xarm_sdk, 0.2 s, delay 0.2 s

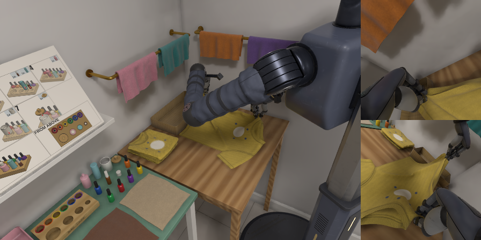R 409 -46 97, 3 2 -100, 78 62 3, 0, tips 16 32 123, 21 46 124, 4 43 124, -13 47 121, -28 49 109. L 640 116 189, 15 -5 -99, -70 70 -14, 0, tips 15 -38 124, 22 -50 126, 4 -47 125, -12 -47 122, -27 -49 110. Base. Camera -395 724 858, 75 -32 -58, -44 -89 -8
right.set_servo_cartesian([408.8, -46.3, 97.5, 178.0, 0.0, 128.4])
right.set_gripper_position(0)
right.move_thumb(16.0, 32.3, 123.2)
right.move_index(21.3, 46.4, 124.4)
right.move_middle(4.4, 43.5, 123.7)
right.move_ring(-12.7, 47.4, 121.2)
right.move_little(-27.6, 49.1, 108.9)
left.set_servo_cartesian([639.7, 115.9, 189.1, -171.9, 4.2, -134.7])
left.set_gripper_position(0)
left.move_thumb(15.4, -38.3, 123.9)
left.move_index(21.9, -50.0, 125.6)
left.move_middle(4.5, -47.2, 125.1)
left.move_ring(-12.5, -46.9, 122.0)
left.move_little(-27.2, -48.9, 109.7)
base.move(0.0, 0.0, 0.0)

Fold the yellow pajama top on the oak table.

right.set_servo_cartesian([408.4, -47.0, 135.3, 178.1, 0.0, 128.4])
right.move_thumb(20.9, 70.8, 103.2)
right.move_index(17.6, 24.6, 112.1)
right.move_middle(5.3, 35.4, 118.8)
right.move_little(-27.2, 49.1, 108.7)
left.set_servo_cartesian([639.2, 116.0, 226.3, -171.9, 4.2, -134.8])
left.move_thumb(21.5, -78.5, 100.1)
left.move_index(17.5, -24.0, 111.6)
left.move_middle(4.9, -35.5, 117.9)
left.move_little(-27.6, -49.3, 109.6)
base.move(0.1, 0.0, 0.0)
